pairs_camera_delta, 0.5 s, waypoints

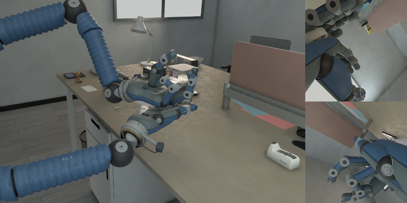R 68 -78 933, 28 -96 9, 43 21 88, 46, tips 92 165 119, 46 229 154, 8 246 160, -30 232 153. L 95 -120 906, 47 -64 -61, -70 -69 18, 64, tips 27 -30 198, 41 -120 199, 11 -120 199, -18 -64 107. Camera 625, 2 -93 -37

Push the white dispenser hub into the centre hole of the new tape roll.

R: position x=+5 y=-18 z=-3 rotation rx=+2.7 ry=-0.7 rz=+1.8 grip=-3 thumb thumb_x=+0 thumb_y=+0 thumb_z=+0 index index_x=+0 index_y=+0 index_z=+0 middle middle_x=+0 middle_y=-6 middle_z=+7 ring ring_x=-1 ring_y=-5 ring_z=+6 | L: position x=-3 y=+23 z=+12 rotation rx=-2.8 ry=-0.3 rz=-3.1 grip=-1 thumb thumb_x=+0 thumb_y=+0 thumb_z=+0 index index_x=+1 index_y=+0 index_z=+1 middle middle_x=+0 middle_y=+0 middle_z=+0 ring ring_x=+0 ring_y=+0 ring_z=+0
